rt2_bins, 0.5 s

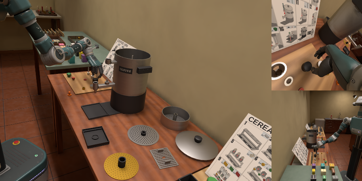R 502 -328 78, -1 0 -100, -10 -99 0, 40, tips 15 20 124, 24 75 126, 6 75 125, -10 40 66, -22 39 60. Base. Camera -557 -1157 656, 81 39 -45, 48 -87 12

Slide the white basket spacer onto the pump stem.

0 166 184 121 128 128 129 150 128 128 128 128 128 128 128 128 128 128 128 128 128 128 128 128 128 128
